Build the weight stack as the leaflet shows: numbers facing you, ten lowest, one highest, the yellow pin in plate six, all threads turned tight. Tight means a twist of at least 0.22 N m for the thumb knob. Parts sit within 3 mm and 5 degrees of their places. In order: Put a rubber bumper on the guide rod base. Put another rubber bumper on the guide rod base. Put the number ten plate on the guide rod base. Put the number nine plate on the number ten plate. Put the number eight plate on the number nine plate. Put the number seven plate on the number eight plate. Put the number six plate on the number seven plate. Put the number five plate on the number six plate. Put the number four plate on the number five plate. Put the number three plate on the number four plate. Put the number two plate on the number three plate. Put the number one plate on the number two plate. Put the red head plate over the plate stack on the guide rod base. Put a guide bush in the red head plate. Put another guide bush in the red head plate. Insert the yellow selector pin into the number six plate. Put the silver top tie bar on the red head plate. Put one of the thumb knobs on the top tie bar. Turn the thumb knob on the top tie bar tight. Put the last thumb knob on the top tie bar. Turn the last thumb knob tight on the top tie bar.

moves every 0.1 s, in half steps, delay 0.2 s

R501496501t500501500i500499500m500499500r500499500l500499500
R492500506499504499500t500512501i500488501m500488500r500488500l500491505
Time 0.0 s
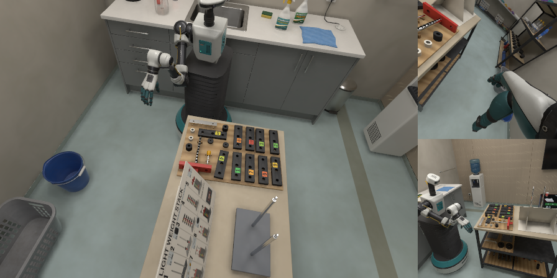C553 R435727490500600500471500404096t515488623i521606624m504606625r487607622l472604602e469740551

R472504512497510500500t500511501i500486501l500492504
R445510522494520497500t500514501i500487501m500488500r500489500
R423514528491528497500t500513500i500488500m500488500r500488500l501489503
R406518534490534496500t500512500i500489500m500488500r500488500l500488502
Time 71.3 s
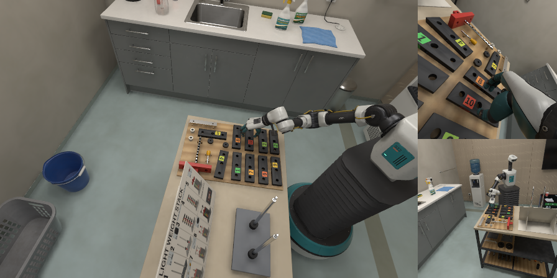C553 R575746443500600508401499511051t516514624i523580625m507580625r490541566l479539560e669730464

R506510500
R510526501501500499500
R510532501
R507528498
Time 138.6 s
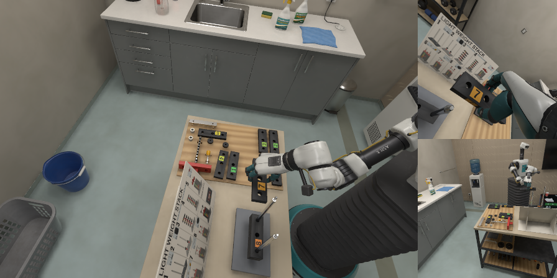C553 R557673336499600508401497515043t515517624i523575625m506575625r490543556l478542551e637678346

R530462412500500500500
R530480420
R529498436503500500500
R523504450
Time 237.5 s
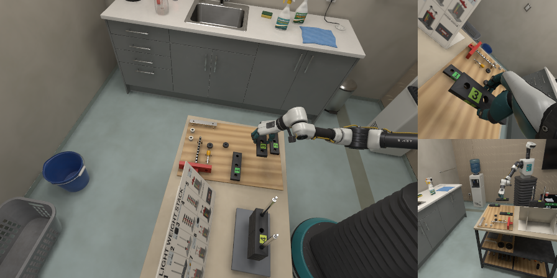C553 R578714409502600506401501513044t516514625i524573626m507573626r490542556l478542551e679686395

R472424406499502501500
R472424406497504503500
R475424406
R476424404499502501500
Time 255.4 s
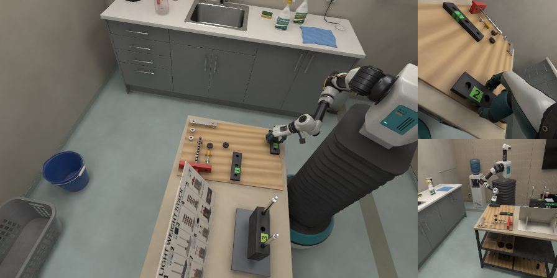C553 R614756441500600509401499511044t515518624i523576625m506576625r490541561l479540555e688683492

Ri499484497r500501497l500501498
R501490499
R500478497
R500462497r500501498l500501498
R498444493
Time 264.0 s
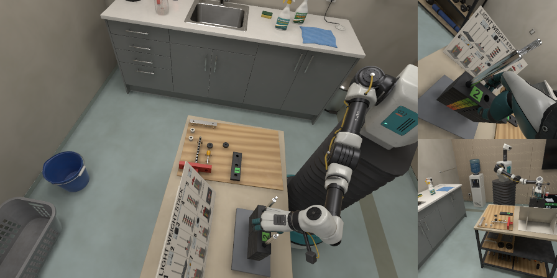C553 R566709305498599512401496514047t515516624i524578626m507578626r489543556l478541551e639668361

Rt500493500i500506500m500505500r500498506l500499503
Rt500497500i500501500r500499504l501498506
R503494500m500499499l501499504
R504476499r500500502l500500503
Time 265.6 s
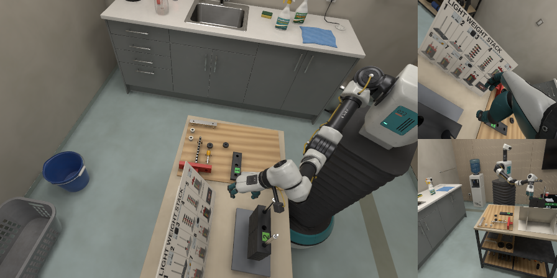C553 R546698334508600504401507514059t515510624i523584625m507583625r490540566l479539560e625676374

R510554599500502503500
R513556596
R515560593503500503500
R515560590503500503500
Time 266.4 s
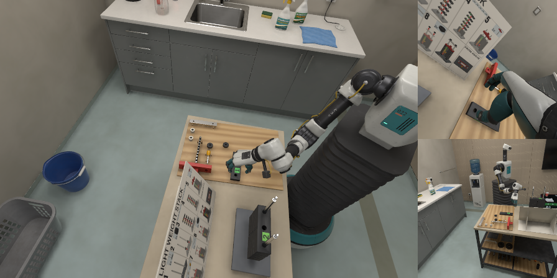C553 R550723374504600505401504515059t515510624i523584625m507583625r490540566l479539560e630703410

R519568580504500504500
R518562568
R515556554
R510542535501500501500
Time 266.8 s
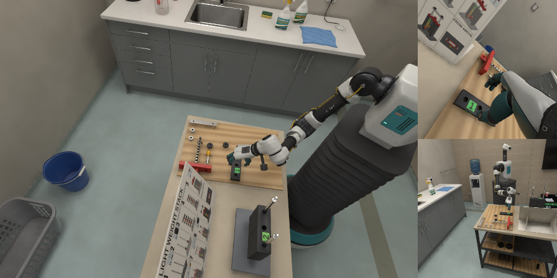C553 R553737391502600508401501515059t515510624i523584625m507583625r490540566l479539560e637709430

R507528521
R504512507
hold
R501498499
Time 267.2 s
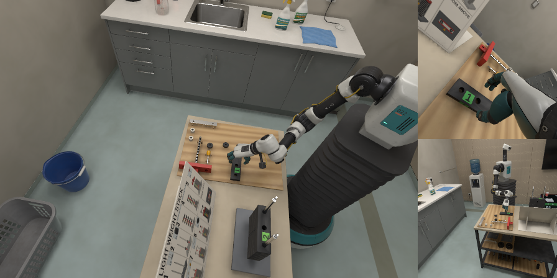C553 R555745398501600509401500515059t515510624i523584625m507583625r490540566l479539560e640710440

hold
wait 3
R499498496
hold
hold
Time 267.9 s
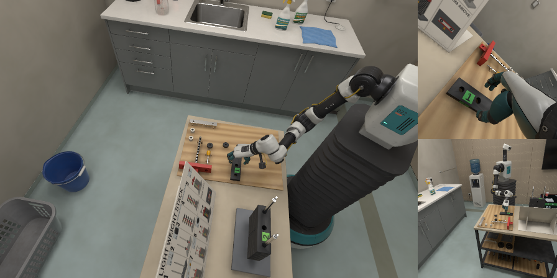C553 R555746398501600509401500515059t515510624i523584625m507583625r490540566l479539560e641710440

hold
R501512501
R501528501
R501536501
R501532501
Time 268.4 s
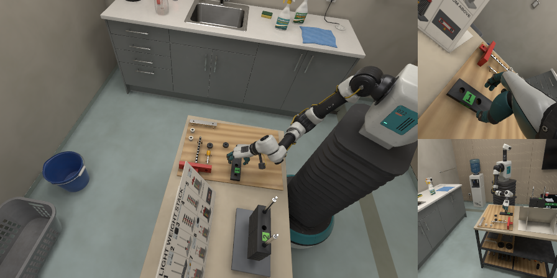C553 R554747397501600509401500515059t515510624i523584625m507583625r490540566l479539560e641710440

R503528503
R503522503
R501512501
R501502499
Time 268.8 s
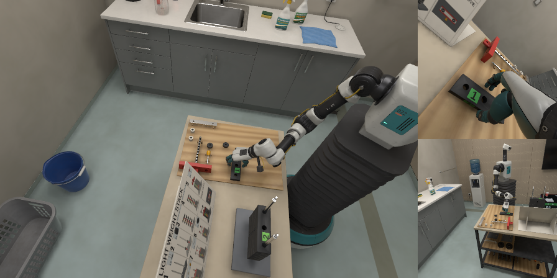C553 R554754398501600509401500515059t515510624i523584625m507583625r490540566l479539560e642710439

hold
Rt500505500i500495500m500495500
hold
Rt500505500i500495500m500495500
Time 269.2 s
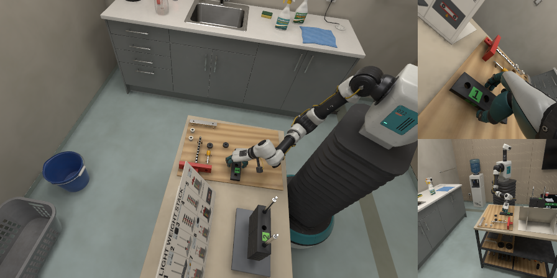C553 R554756398501600509401500515059t515510624i523584625m507583625r490540566l479539560e643711439

Rt500504500i500495500m500495500
Rt500499500i500495500m500495500
Ri500495500m500498500
Rt500506499i500498499m500498499
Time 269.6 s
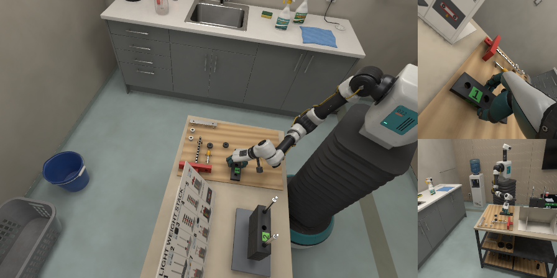C553 R554756398501600509401500515048t515514625i523577625m507577625r490540566l479539560e643711439

R503498500t501519497i500492499m500492498r500501498l500501498
Rt502530493i499487497m499487496r500500497l501500497
Rt502531492i499484497m499485495l501500497
Rt502531492i498483496m499483495r500500497l501501497
Rt502531492r500500497l501501497
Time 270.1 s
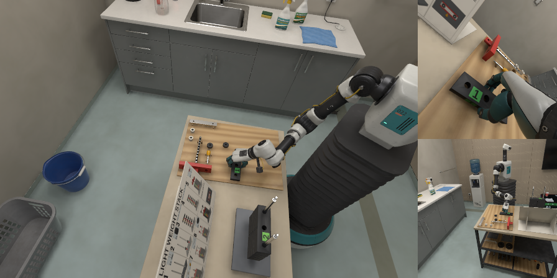C553 R554756398501600509401500515044t515517624i524576625m506576625r490540564l479539557e643711439

hold
Ri499484497r500501497l500500498
hold
Rm500485496r500501497l500500498
hold
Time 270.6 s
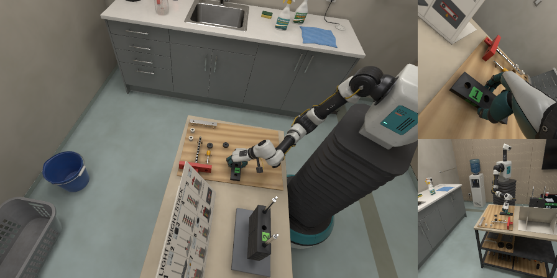C553 R554756398501600509401499515043t515517624i523575625m506575625r490540560l479540554e643711439

hold
Rr500501499l500501499
R501494499
hold
Rr500501499l500501499
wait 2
R503482500
R504468499
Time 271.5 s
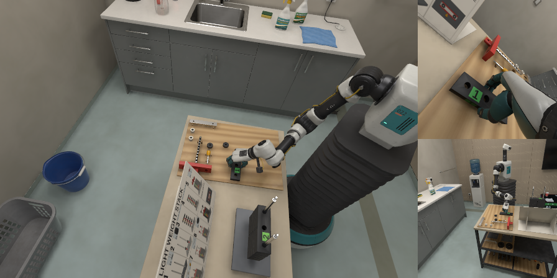C553 R554756398501600509401499515044t515516624i524575625m507575625r490542556l478542551e643711439

R501446496
R498426490
R498404473
R499396455501502501500
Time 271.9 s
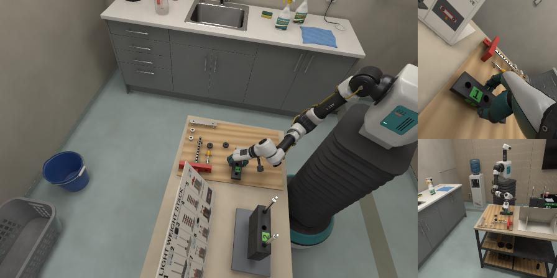C553 R555753398502600509401500515044t515517624i524575625m507575626r490543556l478542551e642710440

R498394436
R499400429500502500500
R500402425
R500404425
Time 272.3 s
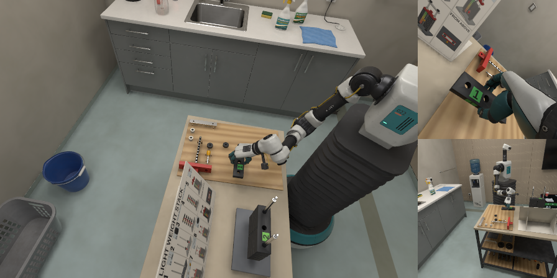C553 R554734390501600509401499516044t515517624i524575625m507575626r490543556l478542551e638709431

R502406426
R502404424
R505406424499502499500
R503404422
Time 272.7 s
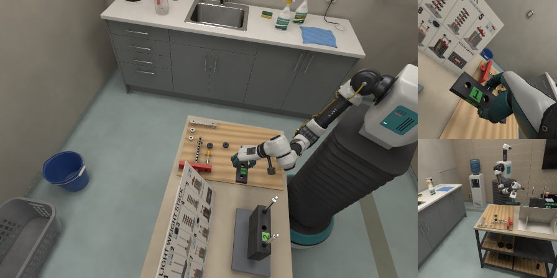C553 R553717375501600509401500516043t515517624i524575625m507575626r490543556l478542551e634705410

R505404424
R508406424
R509406425
R510406423
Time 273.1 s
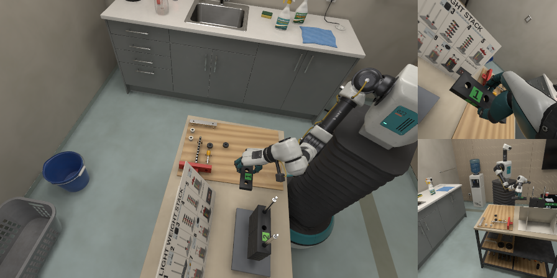C553 R553699359502600508401500517043t515517624i524575625m507575626r490543556l478542551e630695390

R509406422
R513408421t504531491m499484494
R516410421
R520414416499498501500
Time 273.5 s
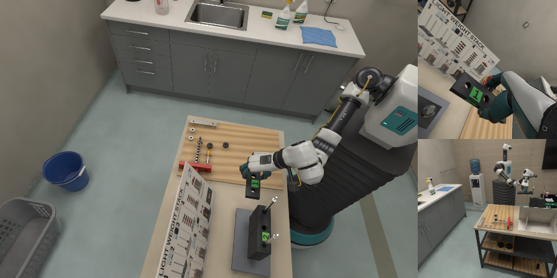C553 R554682343502600508401500517043t515517624i524575625m507575626r490543556l478542551e629681375

R524422412
R529436411500498503500
R533458415t501530492i498482496
R533478423499498504500
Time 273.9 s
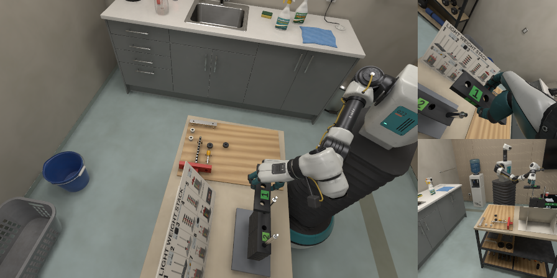C553 R557667326502600509401500516043t517517624i524575625m507575625r490543556l478542551e629664363

R530496440499500504500
R526502453499500504500
R519504469500500503500
R514502480
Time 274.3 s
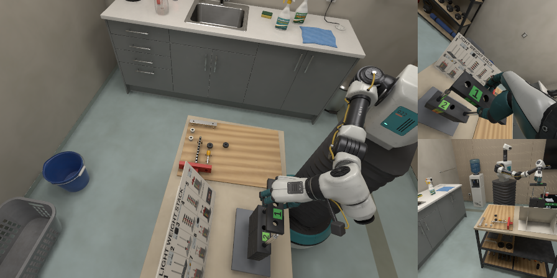C553 R563663310499600509401498516043t517517624i524575625m507575625r490543556l478542551e633652357

R508496491t500531492i498483496
hold
hold
hold
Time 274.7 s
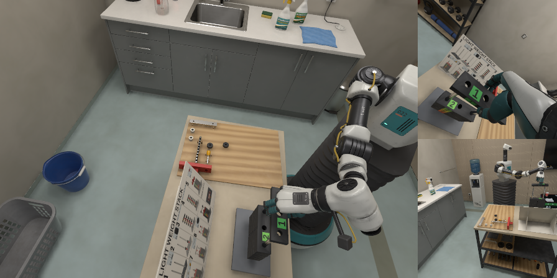C553 R565666305498600510401497516043t517517624i524575625m507575625r490543556l478542551e635651355

hold
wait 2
R506490503
R507490504
hold
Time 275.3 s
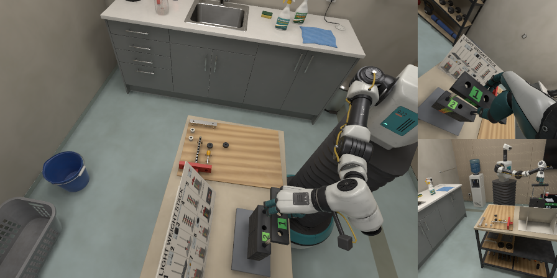C553 R565666305498600509401497516043t516517624i524575625m507575625r490543556l478542551e635650355

hold
hold
R503498500500498500500
R503506500500496500500
R503514503
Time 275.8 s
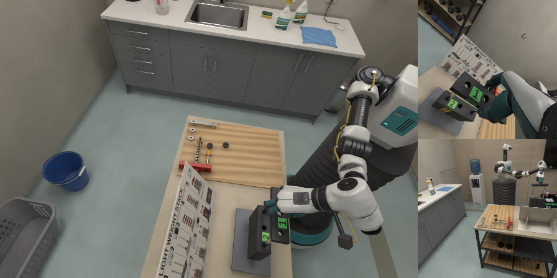C553 R566666305498600509401497516043t516517624i524575625m507575625r490543556l478542551e636651355

R503516503
R504518501
R504516501
R506512500
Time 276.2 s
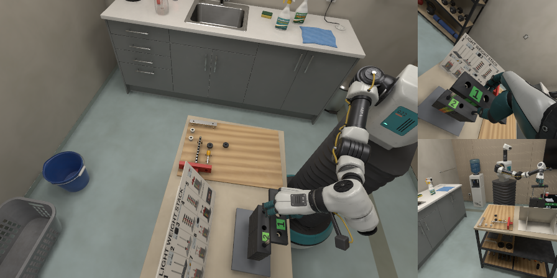C553 R565670305498600509401497514043t516517624i524575625m507575625r490543556l478542551e636654356

R504506501
R504498501
R504494501
hold
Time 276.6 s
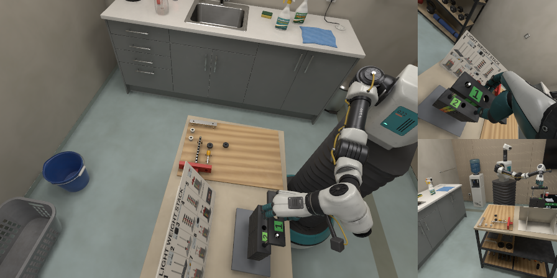C553 R565674305498600509401497514043t516517624i524575625m507575625r490543556l478542551e637657357

hold
R504500501
R504516501
R504538501
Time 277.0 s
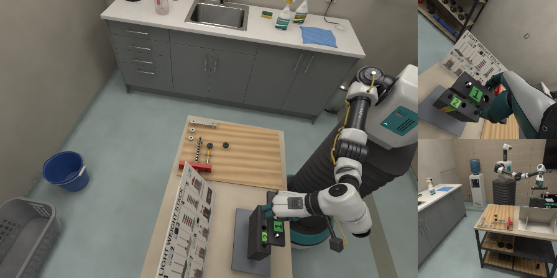C553 R565675305498600509401497514043t516517624i524575625m507575625r490543556l478542551e637657357

R504554501
R504568501
R504570501t500531492
R506564500
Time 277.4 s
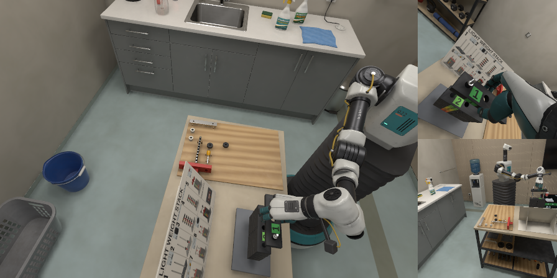C553 R565684305498600509401497514043t516517624i524575625m507575625r490543556l478542551e638661358

R506552500
R503538500
R503526500
R504516501
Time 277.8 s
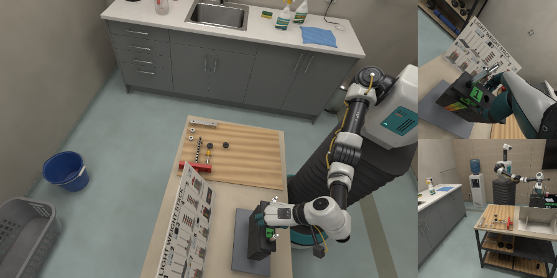C553 R565698305498600509401497514043t515517624i524575625m507575625r490543556l478542551e639668360

R504510501
R504502501
hold
hold
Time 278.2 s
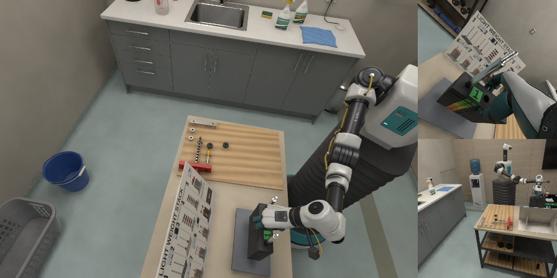C553 R565705305498600509401497514043t515517624i524575625m507575625r490543556l478542551e639669361

R504498501t500516497i499492499m500492498
Rt499500500i500499500m500499500
Rt500498500i500502500m500502500
Rt500496500i500504500m500504500
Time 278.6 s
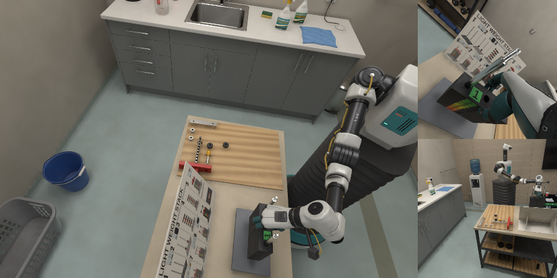C553 R565705305498600509401497514044t515516624i524575625m507575625r490543556l478542551e639670361

Rt500491500i500509500m500509500r500499502l500499501
Rt500493500i500509500m500509500r500497503l501497503
Rt500497500i500504500m500505500r500498506l501498505
R503498500m499500500r500499504
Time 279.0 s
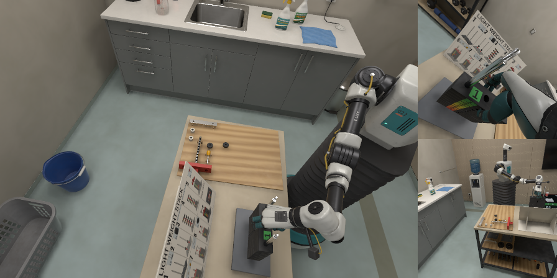C553 R565705305498600509401497514058t515509625i524582626m507582625r490542557l478541551e639669361

R504486499r500500503l500500502
R504466499t500501500r500500502l500500503
R493444499500496500500t500503500m500499500r500500504l500500504
R470430505501486499500t500509500i500496500m500496499r500500502l501500502
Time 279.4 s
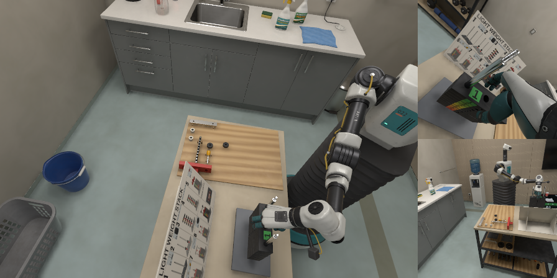C553 R565704305498600509401497514061t515508624i524584626m506584626r490540562l478539556e639669361

R448426519500476497500t500503500i500499500m500498500r500500502l500500502
R433438538500466494500t500509499i500495499m500494499r500500499l500500499
R429456553500462494500t500497500i500500499m500501500r500500501l500500501
R430462563500460497500i500501500
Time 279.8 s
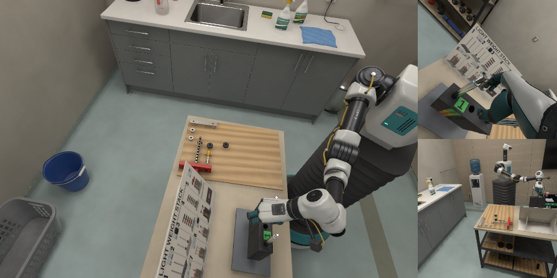C553 R558691307499600509400499502053t515514624i524582626m506582625r490540565l479539559e635665361

R440466567499460499500
R449468570499460499500
R453470574499460499500
R456472577500462500500
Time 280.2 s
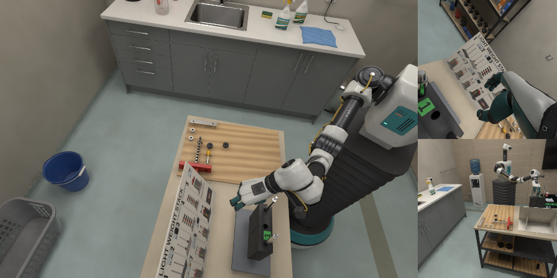C553 R544684320499600509403501474056t515512624i524583625m506582625r490540566l479539560e624668368

R457472578499462501500
R460474578499460501500
R461472580499460501500
R463472578499460501500
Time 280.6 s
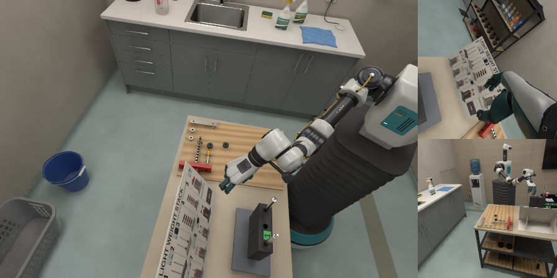C553 R534679336497600507414501449056t515511624i524583625m506582625r490540566l479539560e614672380

R466472578499462501500
R467472580497462503500
R471474575497464503500
R477476567499468501500
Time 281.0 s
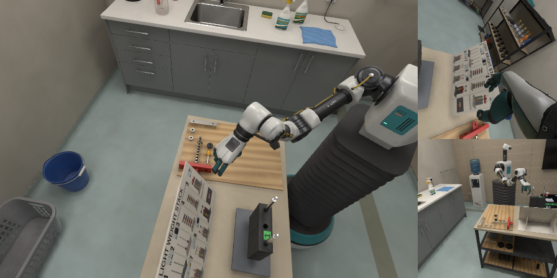C553 R526674352493600505432499427056t515511624i524583625m506582625r490540566l479539560e603671396

R484482548499476501500
R489486534499484501500
R495490520499490501500
R500492508
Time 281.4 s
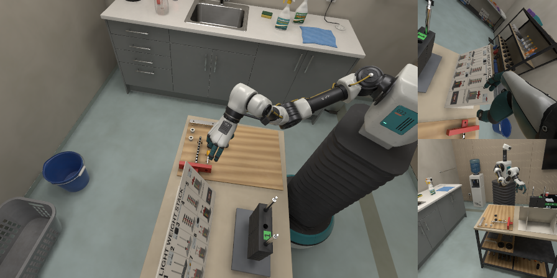C553 R521671364491600503448498414056t515511624i524583625m506582625r490540566l479539560e596668410

hold
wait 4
R503498500
hold
hold
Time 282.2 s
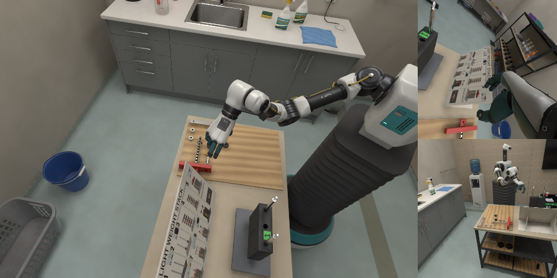C553 R520670366491600502451497413056t515511624i524583625m506582625r490540566l479539560e595667413

R504496499
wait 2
B503508500
B509522499
B514537498
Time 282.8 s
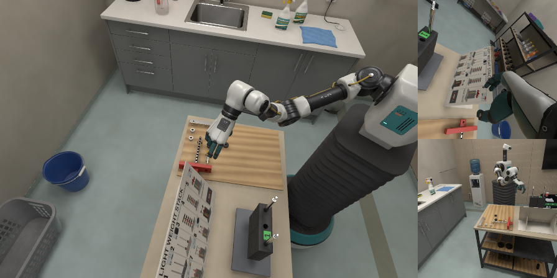C553 R520670366491600502451497413056t515511624i524583625m506582625r490540566l479539560e595667413

B518547497
B519550497
B518547497
B514537498
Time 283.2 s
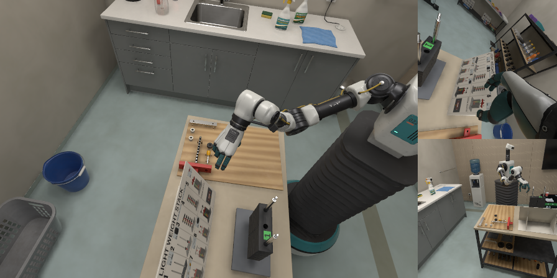C553 R528670351490600502451497413056t515511624i524583625m506582625r490540566l479539560e602667400

B509522499
hold
hold
hold
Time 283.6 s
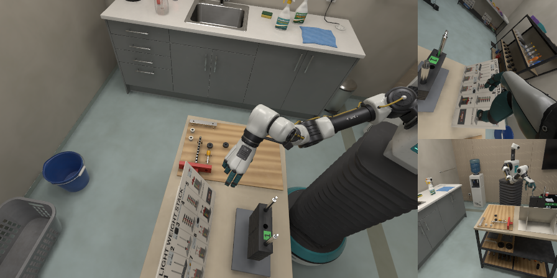C553 R534670338490599503450497413056t515511624i524583625m506582625r490540566l479539560e609667387

hold
hold
hold
hold
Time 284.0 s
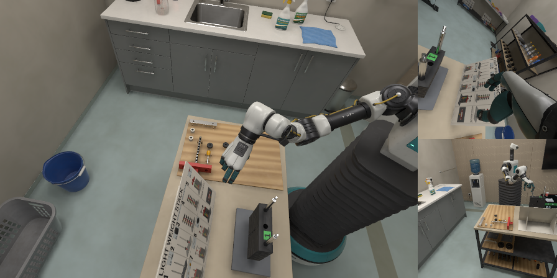C553 R533671341491600502450497414056t515511624i524583625m506582625r490540566l479539560e609667387

hold
hold
hold
hold
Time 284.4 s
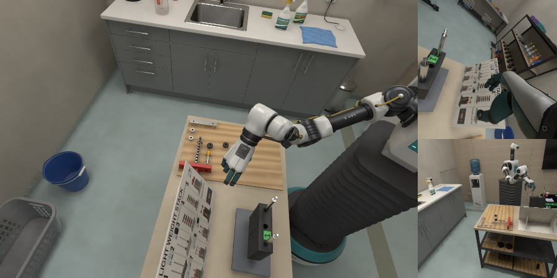C553 R533670340491600502450497413056t515511624i524583625m506582625r490540566l479539560e609667386

R506500497
R504510499e499514501
R503524500e496528501
R503538500e496542501
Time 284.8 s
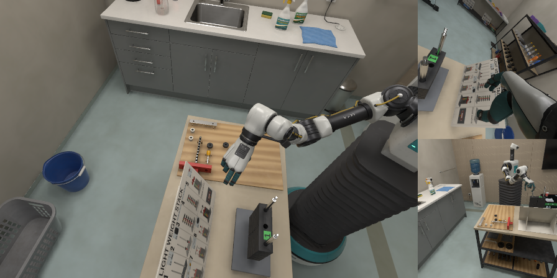C553 R533671340491600502450497413056t515511624i524583625m506582625r490540566l479539560e609667386

R503542500e496546501
R503548500e497552506
R504550501e497552506
R504542501e496548504
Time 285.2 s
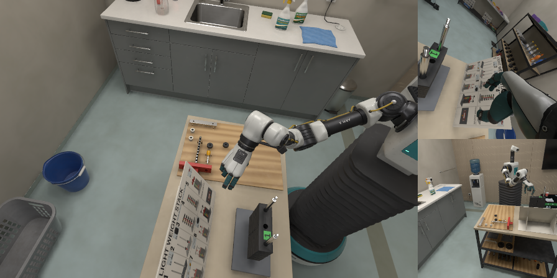C553 R533680340491600502450497413056t515511624i524583625m506582625r490540566l479539560e609674387

R503538500e494544503
R503540500e494546503
R503538500e493544502
R504538501501500499500e493546502
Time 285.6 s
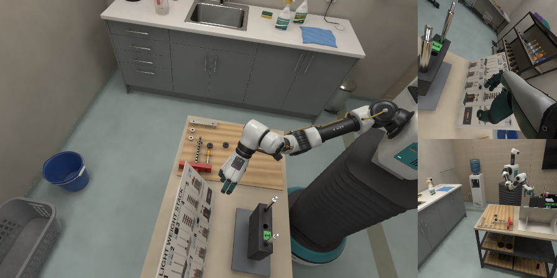C553 R533690340491600502450497413056t515511624i524583625m506582625r490540566l479539560e608685387

R503540500e493548502
R503542500e493550504
R503542500e493552507
R503540500e493550507
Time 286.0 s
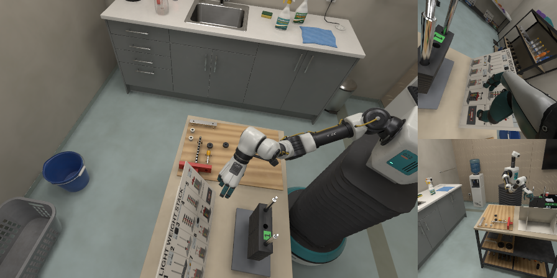C553 R533699340491600503450498413056t515511624i524583625m506582625r490540566l479539560e607695388

R503540500e492550506
R503540500e492550506
R504542501e492552509
R504542501e492552509
